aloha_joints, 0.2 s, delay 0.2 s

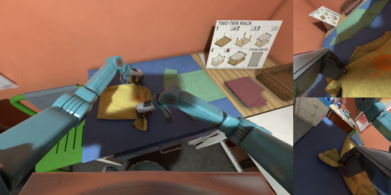R joints 46 24 -61 105 57 -65 -21, 398 13 795, 1 3 -100, 12 99 3, 0, tips 15 42 122, 23 55 125, 4 56 125. L joints 60 5 -35 49 54 -63 -42, 631 55 795, 1 -1 -100, -51 86 -1, 0, tips 14 -41 122, 17 -57 125, 4 -57 123. Torso joints 271. Base. Head 0 55. Camera 154 0 1315, 58 0 -82, 0 -100 0
[1.050, 0.081, -0.616, 0.859, 0.937, -1.104, -0.728, 0.00, 0.014, -0.041, 0.122, 0.017, -0.057, 0.125, 0.004, -0.057, 0.123, 0.801, 0.412, -1.065, 1.841, 0.994, -1.135, -0.358, 0.00, 0.015, 0.042, 0.122, 0.023, 0.055, 0.125, 0.004, 0.056, 0.125, 0.271, 0.000, 0.000, 0.000, -0.001, 0.959]

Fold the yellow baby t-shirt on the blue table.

[1.059, 0.099, -0.616, 0.930, 0.929, -1.156, -0.676, 0.00, 0.019, -0.068, 0.109, 0.020, -0.036, 0.115, 0.005, -0.048, 0.120, 0.830, 0.416, -1.049, 1.886, 1.009, -1.183, -0.318, 0.00, 0.020, 0.070, 0.107, 0.019, 0.034, 0.115, 0.005, 0.045, 0.120, 0.271, 0.000, 0.000, 0.000, -0.002, 0.958]
